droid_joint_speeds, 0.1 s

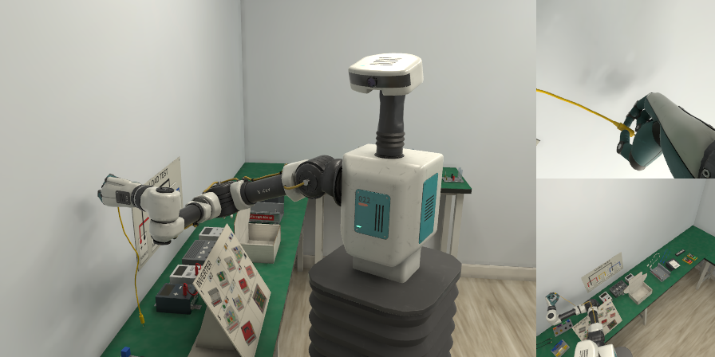R joints 0 69 110 -24 -105 -9, 304 -645 508, -56 -83 5, 83 -56 1, 0, tips 17 35 106, 19 55 108, 7 45 63, -10 43 56, -22 42 51. Torso joints 452. Base. Camera 1063 455 920, -76 -58 -30, -61 80 -1

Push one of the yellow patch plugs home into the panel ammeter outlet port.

[0.30, -0.08, -0.09, -0.40, 0.18, -0.25, 1.00, 0.000, 0.000, 0.000, 0.000, 0.000, 0.000, 0.000, 0.000, 0.000, 0.000, 0.000, 0.000, 0.000, 0.000, 0.000, 0.000, 0.000, 0.000, 0.00]
